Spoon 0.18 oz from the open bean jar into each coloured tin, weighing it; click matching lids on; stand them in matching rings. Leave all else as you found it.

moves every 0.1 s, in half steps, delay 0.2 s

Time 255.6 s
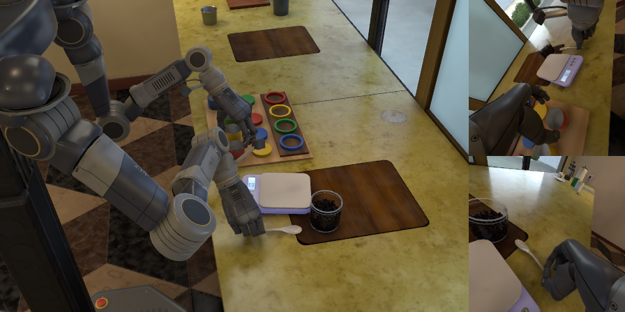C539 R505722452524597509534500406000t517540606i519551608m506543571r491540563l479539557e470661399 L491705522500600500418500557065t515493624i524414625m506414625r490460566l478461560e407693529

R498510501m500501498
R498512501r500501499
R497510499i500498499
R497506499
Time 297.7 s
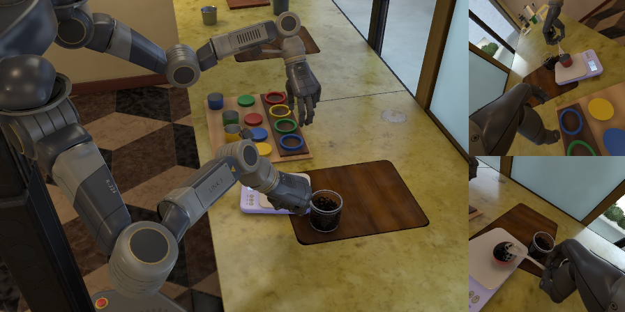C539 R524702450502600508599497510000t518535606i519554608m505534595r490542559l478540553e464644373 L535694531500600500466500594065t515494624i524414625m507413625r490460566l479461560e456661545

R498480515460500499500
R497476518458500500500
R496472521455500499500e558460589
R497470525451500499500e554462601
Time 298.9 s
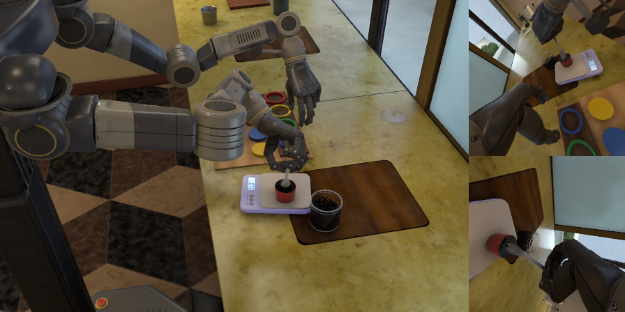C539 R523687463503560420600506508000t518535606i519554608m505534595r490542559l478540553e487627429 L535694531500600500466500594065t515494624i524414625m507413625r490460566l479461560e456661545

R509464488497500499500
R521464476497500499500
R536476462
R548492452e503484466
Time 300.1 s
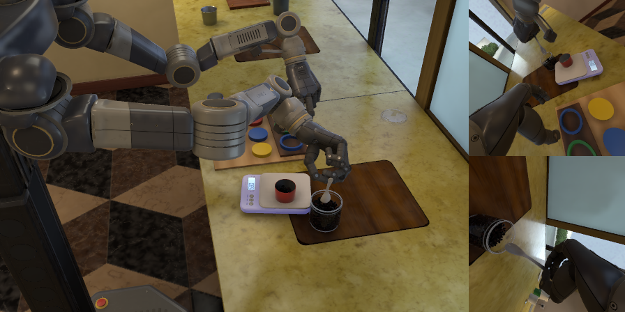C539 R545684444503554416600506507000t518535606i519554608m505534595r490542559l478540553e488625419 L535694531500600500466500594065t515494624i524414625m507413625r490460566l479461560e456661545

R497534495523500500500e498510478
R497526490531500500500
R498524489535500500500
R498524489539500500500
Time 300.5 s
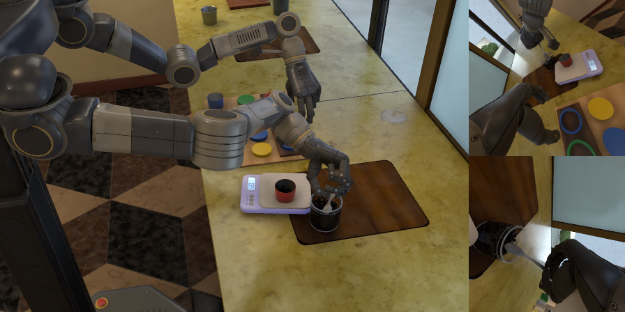C539 R546694443503566425599505509000t518535606i519554608m505534595r490542559l478540553e487628413 L535694531500600500466500594065t515494624i524414625m507413625r490460566l479461560e456661545

R498522492539500500500
R497520495538500501500
R497516495538500501500e480516447
R498512492539500500500e475514443
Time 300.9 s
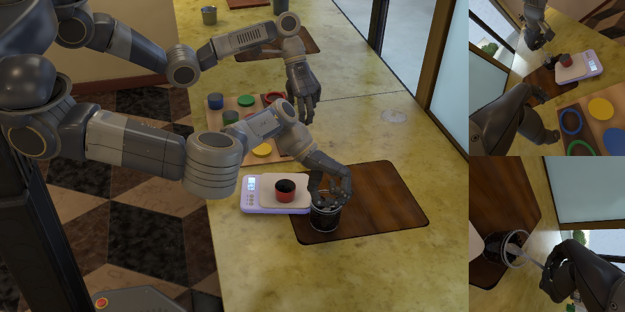C539 R546700443503585447599503510000t518535606i519554608m505534595r490542559l478540553e483631400 L535694531500600500466500594065t515494624i524414625m507413625r490460566l479461560e456661545

R497506488539500500500e471514440
R497502483538500501500
R498502480539500502500
R499504479539500502500
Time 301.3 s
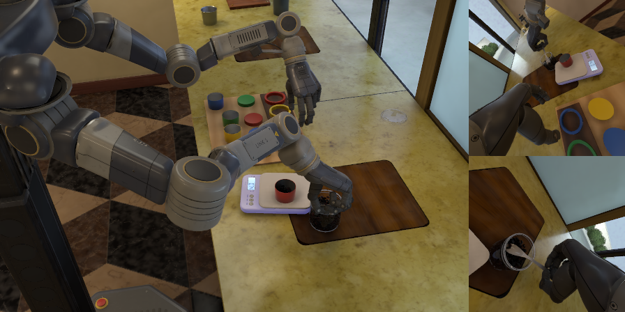C539 R546702441503596471600500510000t518535606i519554608m505534595r490542559l478540553e477634386 L535694531500600500466500594065t515494624i524414625m507413625r490460566l479461560e456661545

R499504482538498501500
R498506485538500501500e457528460
R498508489537500499500e463524469
R498510492534500498500
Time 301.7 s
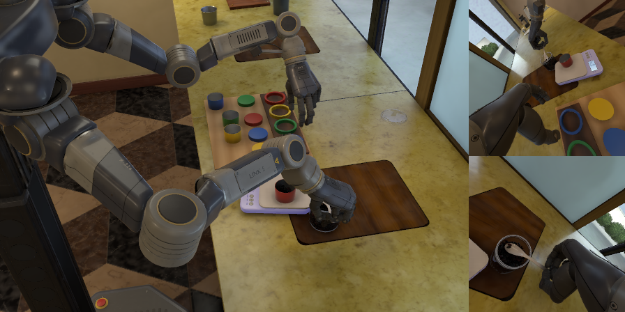C539 R546703439501600500599499510000t518535606i519554608m505534595r490542559l478540553e467641375 L535694531500600500466500594065t515494624i524414625m507413625r490460566l479461560e456661545

R497508495526500501500
R499502498517500501500
R498500501
R496500500502500499500
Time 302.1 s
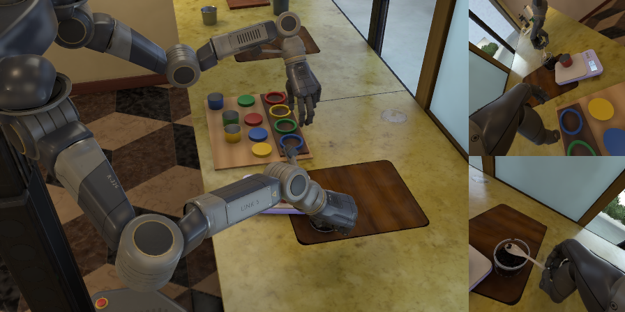C539 R546705438501597523599496510000t518535606i519554608m505534595r490542559l478540553e461645371 L535694531500600500466500594065t515494624i524414625m507413625r490460566l479461560e456661545

hold
R497498502
hold
R498498501
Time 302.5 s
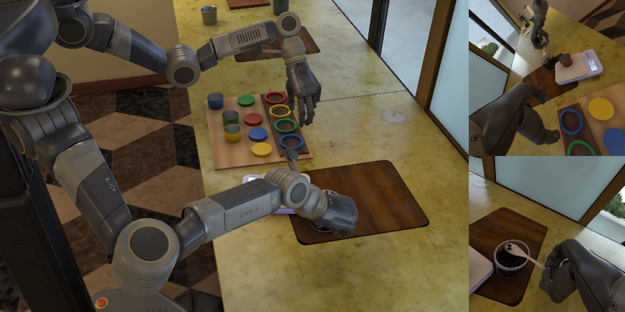C539 R546705438502597525599496510000t518535606i519554608m505534595r490542559l478540553e460646370 L535694531500600500466500594065t515494624i524414625m507413625r490460566l479461560e456661545

hold
hold
hold
R490498503
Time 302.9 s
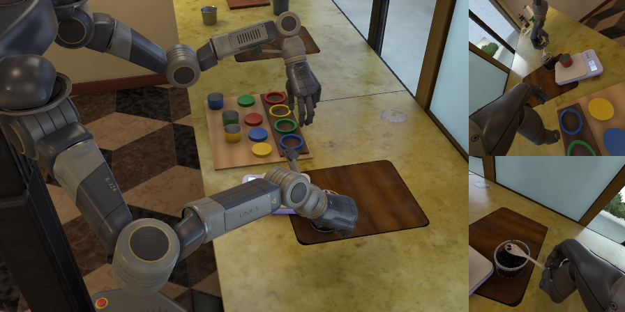C539 R546705438502597525599496510000t518535606i519554608m505534595r490542559l478540553e460646371 L535694531500600500466500594065t515494624i524414625m507413625r490460566l479461560e456661545

R484498508
R473498514497500499500
R465496519
R461496521
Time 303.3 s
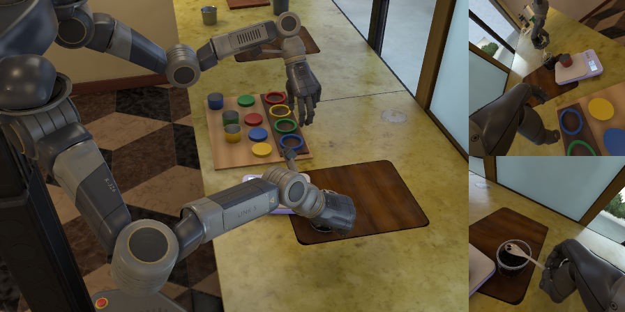C539 R544705439502597524599496510000t518535606i519554608m505534595r490542559l478540553e459646370 L535694531500600500466500594065t515494624i524414625m507413625r490460566l479461560e456661545

R460496522497500499500
R459496525e496506500
R458498523e496506500
R460498522497500499500e496510500
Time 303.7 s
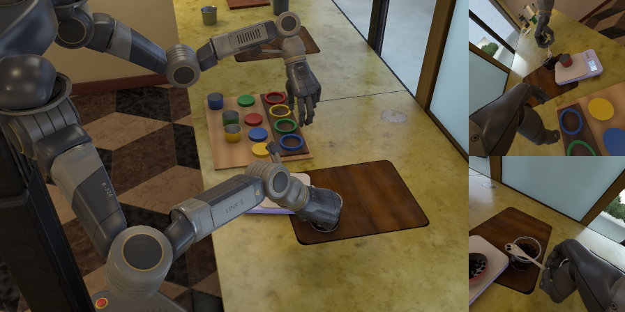C539 R536705444502597523599495510000t518535606i519554608m505534595r490542559l478540553e457649369 L535694531500600500466500594065t515494624i524414625m507413625r490460566l479461560e456661545

R460496522e497510502
R463494520495500499500
R467494520488500500500
R477490516479498501500
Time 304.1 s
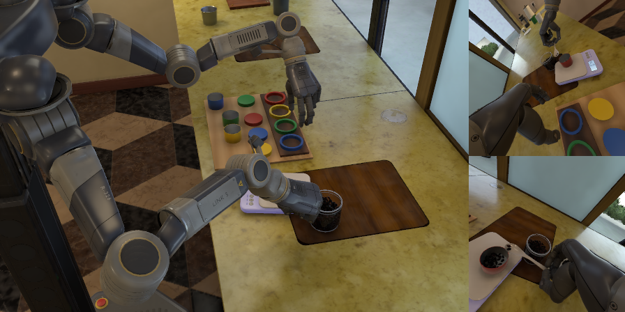C539 R527704449503598520599495510000t518535606i519554608m505534595r490542559l478540553e455651369 L535694531500600500466500594065t515494624i524414625m507413625r490460566l479461560e456661545

R488484512472498500500
R496482512465500500500
R498480513462500499500
R498478515460500499500e565460557
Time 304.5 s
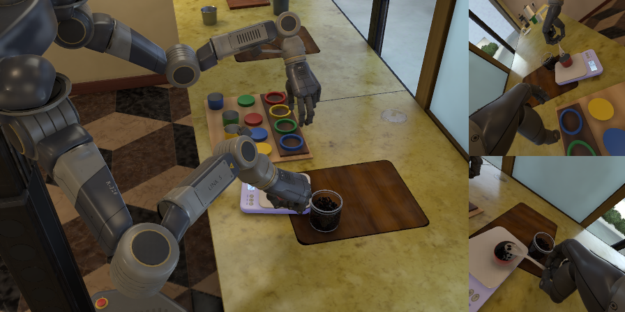C539 R524701451503600500599497511000t518535606i519554608m505534595r490542559l478540553e464647375 L535694531500600500466500594065t515494624i524414625m507413625r490460566l479461560e456661545

R496478516458500500500e565458569
R496474521455500499500e561462582
R497472525452500498500e556464593
R497472530451500499500e549464601
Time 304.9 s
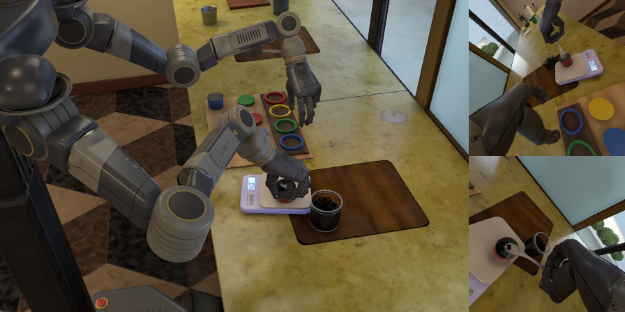C539 R524697453504596472599500512000t518535606i519554608m505534595r490542559l478540553e478638390 L535694531500600500466500594065t515494624i524414625m507413625r490460566l479461560e456661545

R498472532451500499500e539470607
R497476534451500499500e528476612
R496480535452500498500
R495484531460500499500
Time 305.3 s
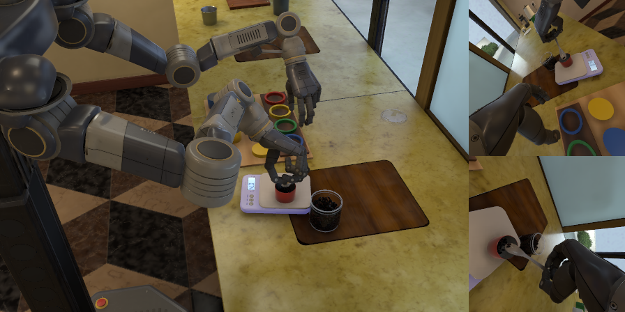C539 R524690458504579439599503511000t518535606i519554608m505534595r490542559l478540553e486631413 L535694531500600500466500594065t515494624i524414625m507413625r490460566l479461560e456661545

R497486525467500499500
R498482513478500499500
R499476503
R507468491497500499500
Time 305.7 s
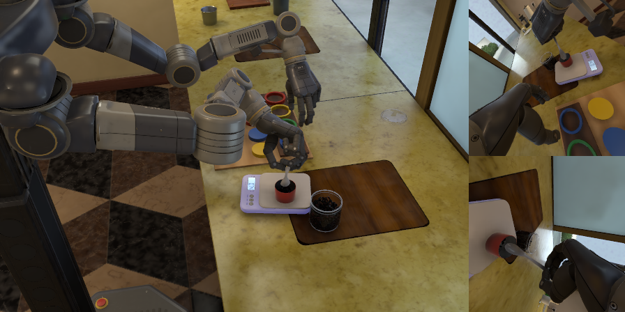C539 R523685464505557418599506509000t518535606i519554608m505534595r490542559l478540553e487630429 L535694531500600500466500594065t515494624i524414625m507413625r490460566l479461560e456661545

R515464479497500499500
R532474464e504476476
R548488455498500501500
R555496448
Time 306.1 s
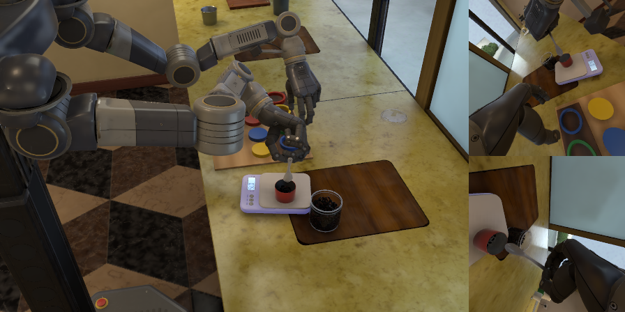C539 R527679460505555417599506509000t518535606i519554608m505534595r490542559l478540553e488625426 L535694531500600500466500594065t515494624i524414625m507413625r490460566l479461560e456661545

R556500445
R552504447499498498500
R548510452
R536524467
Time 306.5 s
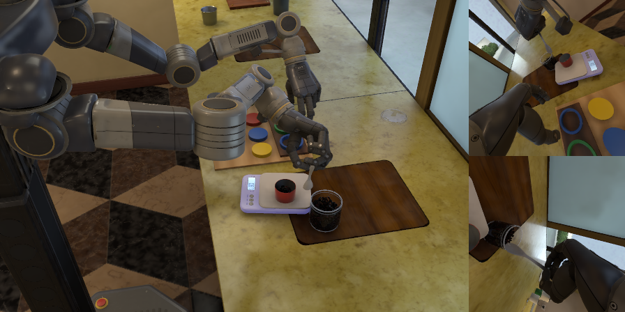C539 R540679449505554416599506509000t518535606i519554608m505534595r490542559l478540553e488624418 L535694531500600500466500594065t515494624i524414625m507413625r490460566l479461560e456661545

R520538483500500500500e500516507
R508548498
R500550507
R497546507506500499500
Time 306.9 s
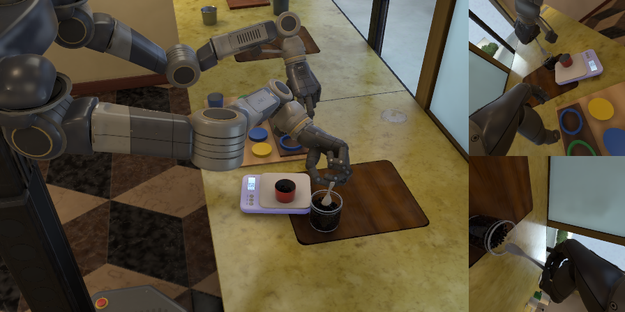C539 R546685444504554416599506509000t518535606i519554608m505534595r490542559l478540553e487628418 L535694531500600500466500594065t515494624i524414625m507413625r490460566l479461560e456661545

R498540504513500499500
R497534499523500500500
R497528495531500500500
R499522494537500499500e492504449
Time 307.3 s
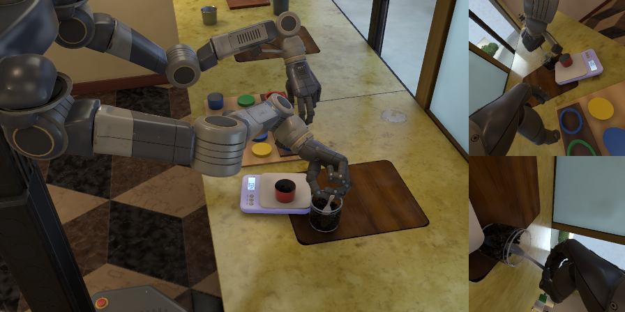C539 R546697446504562422599505510000t518535606i519554608m505534595r490542559l478540553e486633416 L535694531500600500466500594065t515494624i524414625m507413625r490460566l479461560e456661545

R497518495539500500500
R497510490538500501500
R497506488538498501500
R498500485538498501500
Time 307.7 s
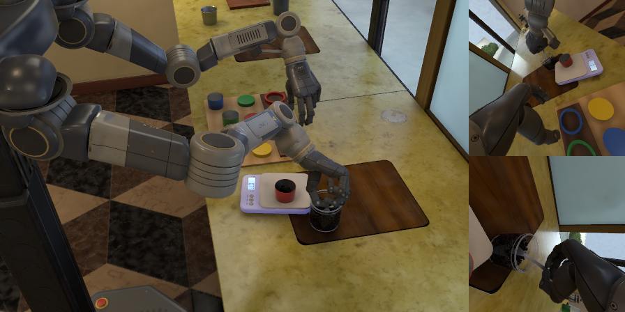C539 R546702445504580440599503511000t518535606i519554608m505534595r490542559l478540553e484634404 L535694531500600500466500594065t515494624i524414625m507413625r490460566l479461560e456661545

R498496480538500501500
R498494478539500500500e468508435
R499496479540500501500
R499500479539500502500
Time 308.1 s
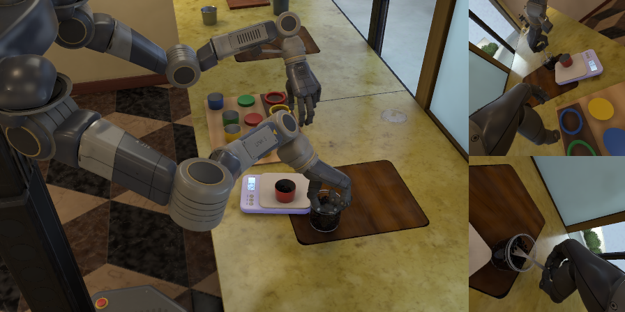C539 R546702443504594465599500512000t518535606i519554608m505534595r490542559l478540553e477637388 L535694531500600500466500594065t515494624i524414625m507413625r490460566l479461560e456661545

R498504480538500501500
R496504481538500501500
R496506486538500501500
R498508489535500500500e463526473
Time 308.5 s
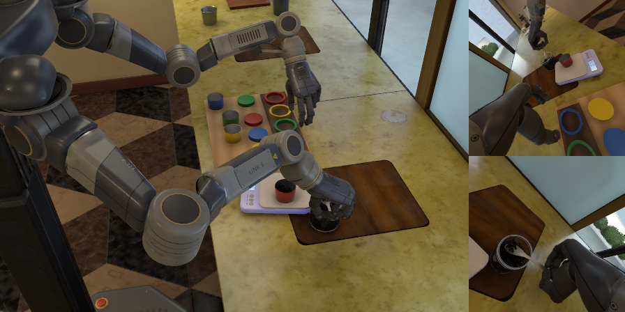C539 R546703439503600498599497511000t518535606i519554608m505534595r490542559l478540553e467643376 L535694531500600500466500594065t515494624i524414625m507413625r490460566l479461560e456661545

R498508492533500501500e470520481
R498506497526500501500
R499504498516500500500
R497502499507500500500
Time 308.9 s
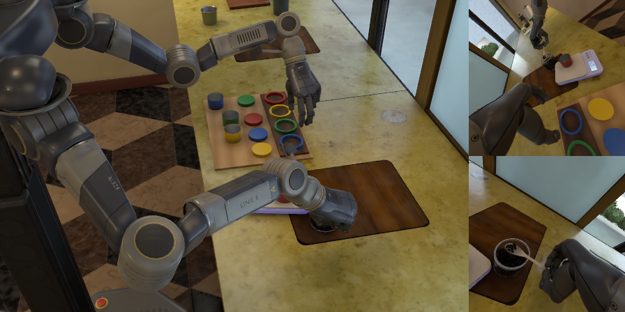C539 R546705438503598521599495510000t518535606i519554608m505534595r490542559l478540553e460648371 L535694531500600500466500594065t515494624i524414625m507413625r490460566l479461560e456661545

hold
hold
hold
hold
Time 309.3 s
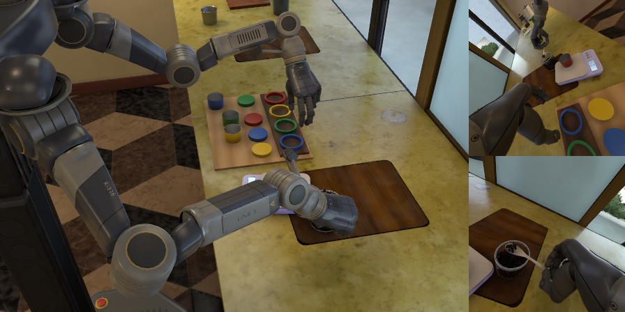C539 R546705438502597526599495510000t518535606i519554608m505534595r490542559l478540553e459649371 L535694531500600500466500594065t515494624i524414625m507413625r490460566l479461560e456661545

hold
L492500484500498500500
L488502461500494500500
L481506430500484500500
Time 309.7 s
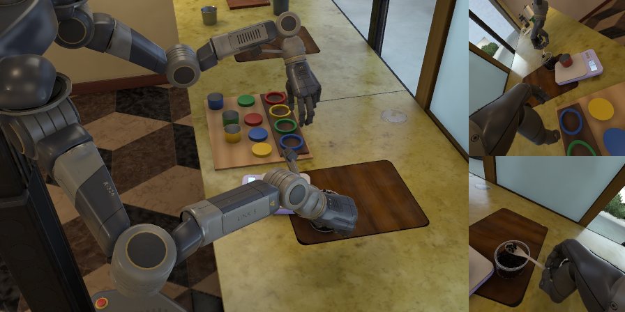C539 R546705438502597526599495510000t518535606i519554608m505534595r490542559l478540553e459649371 L535694530500600500465500594065t515494624i524414625m507413625r490460566l479461560e456662544

L476510405500472500500
L472514391500464500500
L470516385500458500500
L471518382500456500500
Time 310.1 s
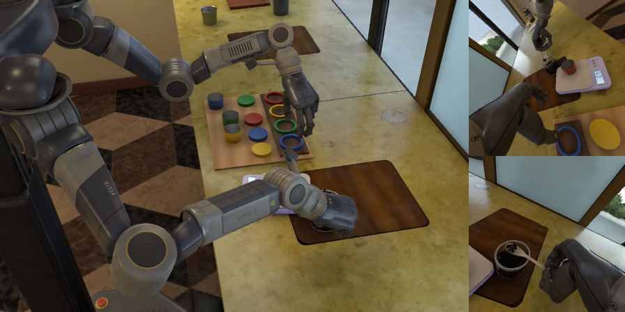C539 R546705438502597525599495510000t518535606i519554608m505534595r490542559l478540553e459649371 L531696513500600500451500587065t515494624i524414625m507413625r490460566l479461560e448673535

L471518387500458500500
L474516394498464501500
L476512405497472499500
L483506433499482498500
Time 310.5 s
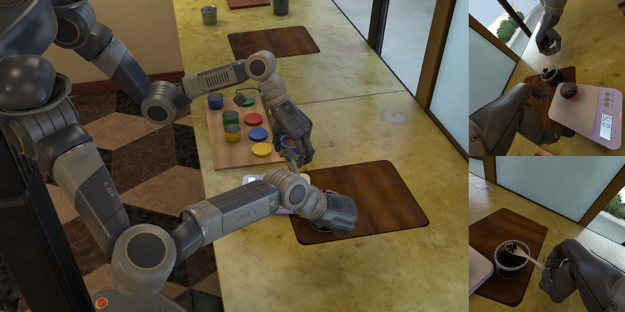C539 R546705438502597526599495510000t518535606i519554608m505534595r490542559l478540553e459649371 L525700487500600501426499567065t515494624i524414625m507413625r490460566l479461560e440681525

L489502462500492500500
L493500485
hold
L497498502
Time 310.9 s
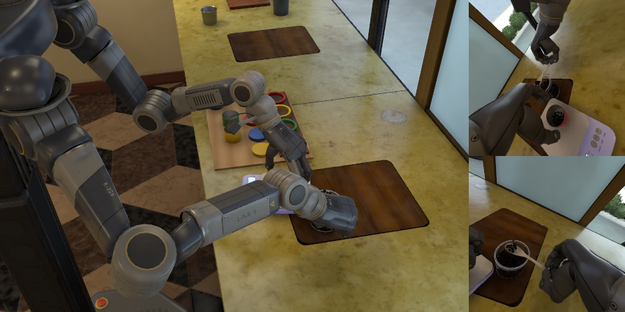C539 R546705438502597526599495510000t518535606i519554608m505534595r490542559l478540553e459649371 L522701474500600500419500558065t515494624i524414625m507413625r490460566l479461560e438681521

hold
hold
hold
hold
hold
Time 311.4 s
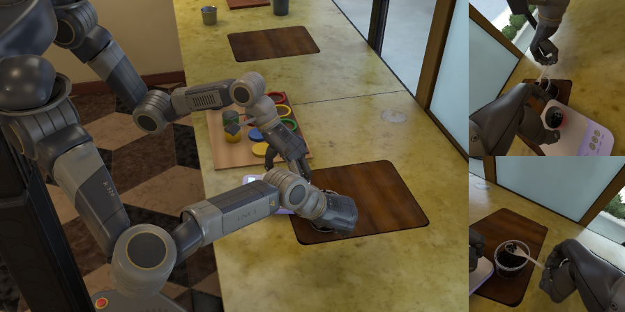C539 R546705438502597526599495510000t518535606i519554608m505534595r490542559l478540553e459649371 L522701474500600500419500559065t515494624i524414625m507413625r490460566l479461560e438681521

L498498504
hold
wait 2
L498510501
L498522501
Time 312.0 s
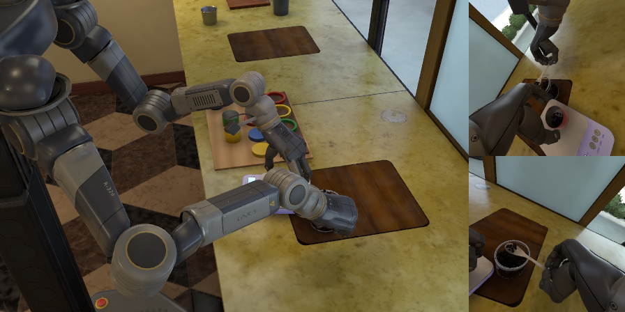C539 R546705438502597526599495510000t518535606i519554608m505534595r490542559l478540553e459649371 L522701474500600500419500559065t515494624i524414625m507413625r490460566l479461560e438681521

L498534501
L501540502
L499534503
L497520502
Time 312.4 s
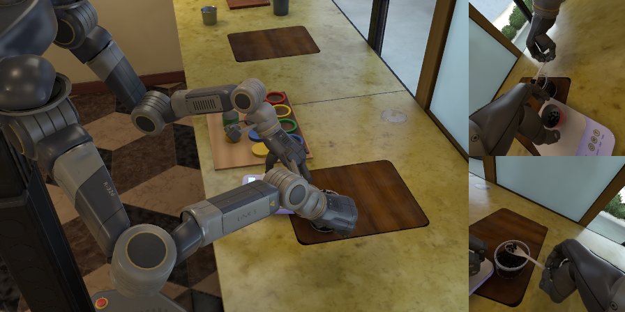C539 R546705438502597526599495510000t518535606i519554608m505534595r490542559l478540553e459649371 L523710474499600500419499559065t515494624i524414625m507413625r490460566l479461560e436683521

L497508502
hold
L498500501
hold
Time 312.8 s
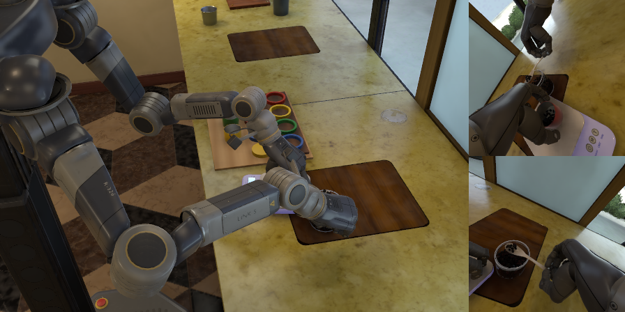C539 R546705438502597526599495510000t518535606i519554608m505534595r490542559l478540553e459649371 L523711474500600500419500559065t515494624i524414625m507413625r490460566l479461560e435683521

Lt500496500i499505500m500504500
Lt500495500i499506500m500505500
Lm500505500
Lt500496500i500505500m500505500
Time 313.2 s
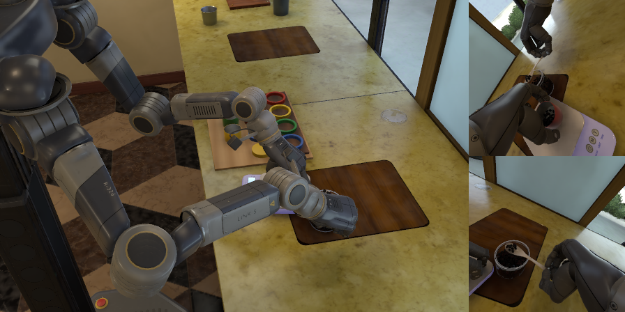C539 R546705438502597526599495510000t518535606i519554608m505534595r490542559l478540553e459649371 L523712474500600500419500559057t515490624i523419625m507417625r490460566l479461560e435683521

Lt500496500i500505500m500505500
Lt500496500i500505500m500505500
Lt500496500i500505500m500505500
Lt500501500i500499500m500505500
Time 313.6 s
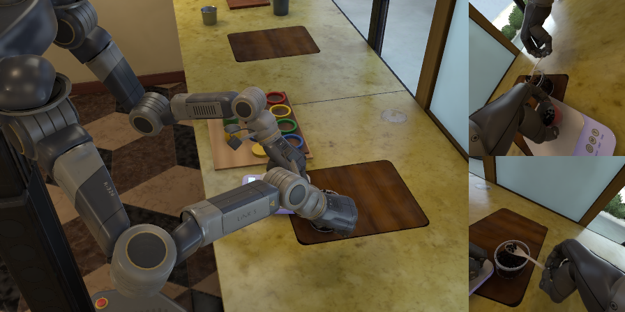C539 R546705438502597526599495510000t518535606i519554608m505534595r490542559l478540553e459649371 L523712474500600500419500559049t515487625i523423625m507423625r490460566l479461560e435683521

Lt500498500i500501500m500501500
L497498502t500493499i500502499m500501499r500500499l500500499
Lt500488499i500505500m500503499r500500497l501500497
Lt501487499i500505500m500505499
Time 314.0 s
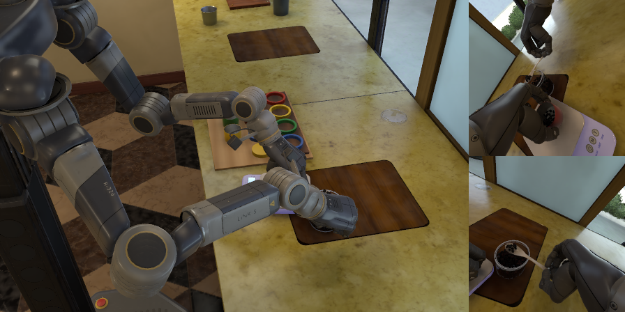C539 R546705438502597526599495510000t518535606i519554608m505534595r490542559l478540553e459649371 L523711474500600500419500559047t515486624i524424625m507424625r490460565l479461559e435683521

L497496502i499507500m500507499r500500497l501499497
L496490505i499508499r500500497l501499497
L491482512t501488498
L477472532r500500497l500500498
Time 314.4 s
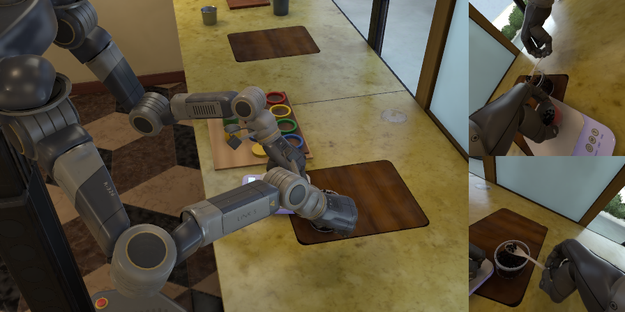C539 R546705438502597526599495510000t518535606i519554608m505534595r490542559l478540553e459649371 L522711474500600500419500559046t515485625i524425626m507424626r490460562l479460555e435683521

L461470556500498500500
L448478580r500499497l500500498
L437490596500498500500
L433496601
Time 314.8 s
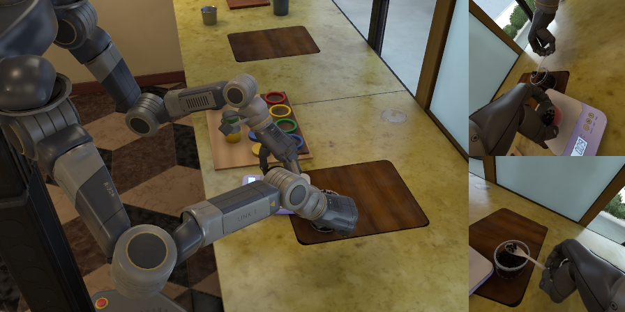C539 R546705438502597526599495510000t518535606i519554608m505534595r490542559l478540553e459649371 L515705485500600500418500558046t515485624i524425626m507425626r491460559l479460553e429687525

R498498501 L433500601i499506499r499499499l500499499
L434502600501498502500
L437506596
L445516582r500499499l500499499
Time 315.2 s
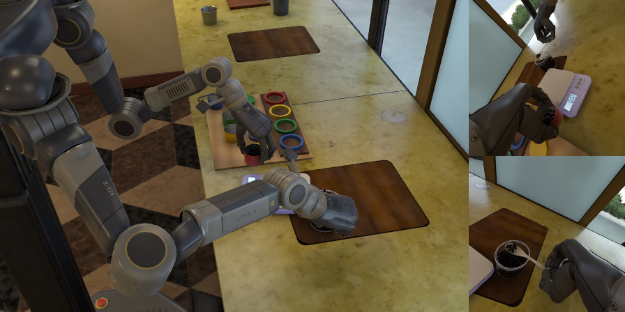C539 R546705438502597526599495510000t518535606i519554608m505534595r490542559l478540553e459649371 L499705510501600500417500556046t515485624i524425626m507425626r490458557l479459552e414692529

L457530564
L473540540500498500500
L487542517
L494534506501500502500
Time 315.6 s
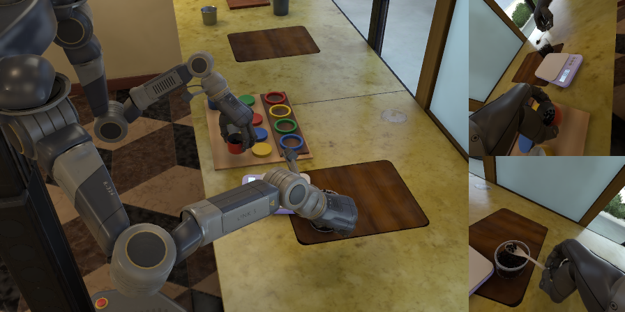C539 R546705438502597525599495510000t518535606i519554608m505534595r490542559l478540553e459649371 L491712522501600500417501556046t515485624i524425626m507425626r490458556l478458551e403694528

L497520502
L498508501
hold
hold
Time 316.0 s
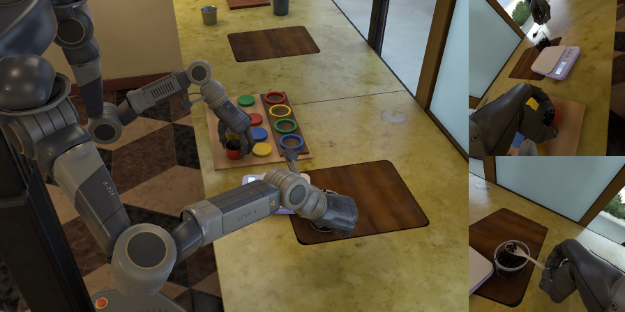C539 R546705438502597525599495510000t518535606i519554608m505534595r490542559l478540553e459649371 L491716522500600500417500556046t515485624i524425626m507425626r490458556l478458551e401694528

hold
Lt500494499i500503499m500503499
Lt500499500i500501500m500501500
L498498501t500501500i500498500m500498500
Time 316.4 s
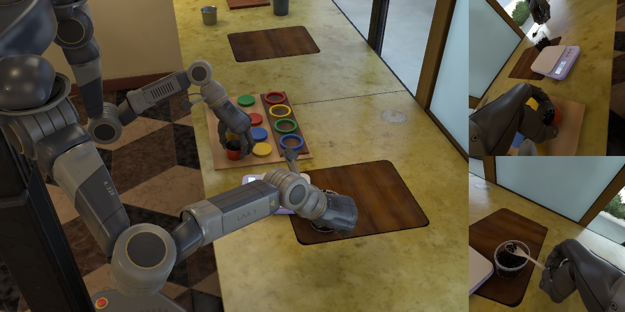C539 R546705438502597525599495510000t518535606i519554608m505534595r490542559l478540553e459649371 L491716522500600500417500556046t515486624i524425626m507425626r490458556l478458551e401694528

Lt500502500i500497500m500497500
Lt500503500i500496500m500496500
Lt500507500i500491500m500492500r500501502l500501501
Lt500506500i500491500m500491500r500503503l501503503
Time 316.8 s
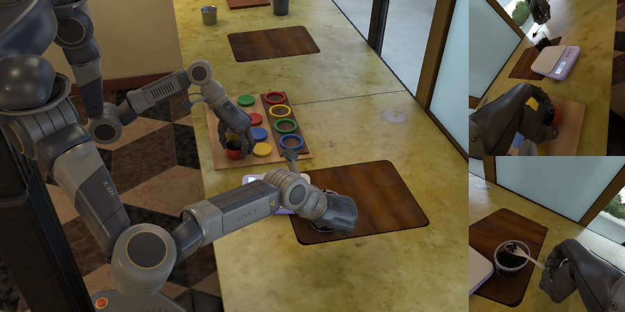C539 R546705438502597526599495510000t518535606i519554608m505534595r490542559l478540553e459649371 L491716522500600500417500556052t515488624i524422626m507421626r490458556l478458551e401694528

Lm500494500r500501506l500502505
Lt500501500r500501504
Lr500500503l500500502
L498496501r500500502l501499503
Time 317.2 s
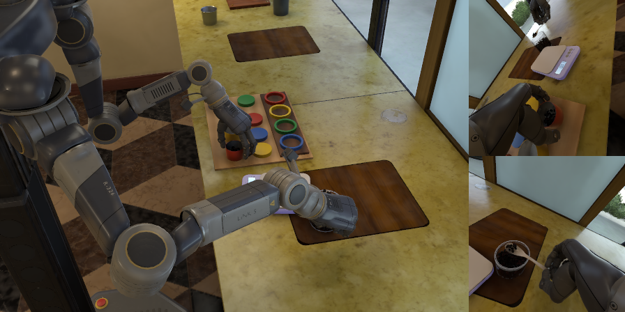C539 R546705438502597526599495510000t518535606i519554608m505534595r490542559l478540553e459649371 L491716522500600500417500556066t515494624i524413626m507413626r490460562l478461556e401694528

L498492501r500500502
L497482502r500500502l500500502
L498466504r500500502l500500501
L497454518r500500502
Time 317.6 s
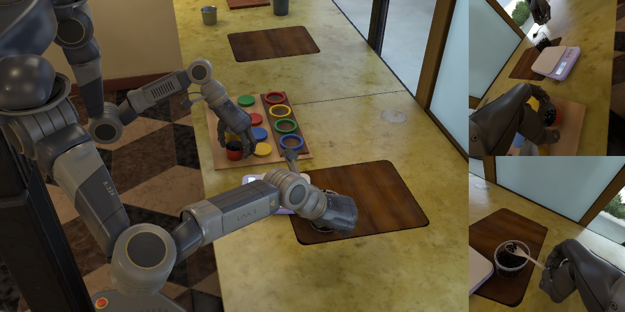C539 R546705438502597526599495510000t518535606i519554608m505534595r490542559l478540553e459649371 L491714522500600500417500556066t515494624i524413626m507413626r490460564l479460558e402694528

L494452544500502500500l501500501
L491466566
L489486579498504501500
L489502572
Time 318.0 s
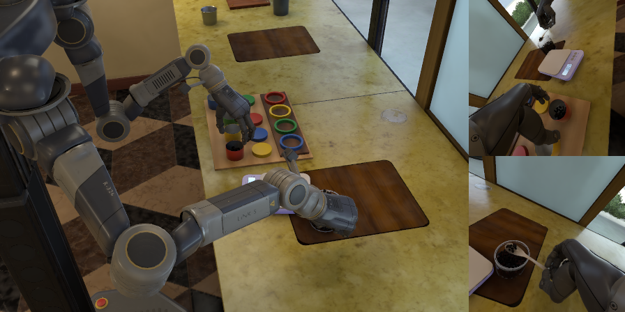C539 R546705438502597526599495510000t518535606i519554608m505534595r490542559l478540553e459649371 L490705531500600500417500557066t515494624i524413626m507413626r490460566l479460559e408693530

L492508549
L496506524
L498502508502500499500
hold
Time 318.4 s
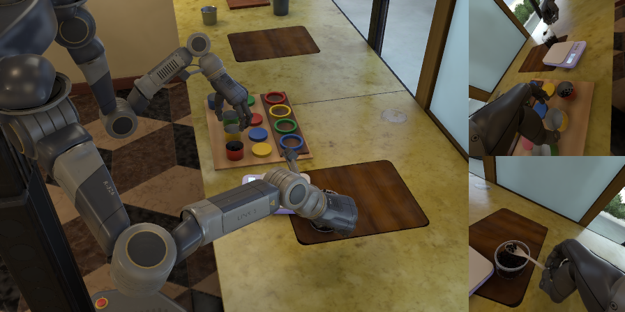C539 R546705438502597525599495510000t518535606i519554608m505534595r490542559l478540553e459649371 L489706542500600499418500558066t515494624i524413626m507413626r490460566l479460559e410693532

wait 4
L497500499
hold
hold
hold
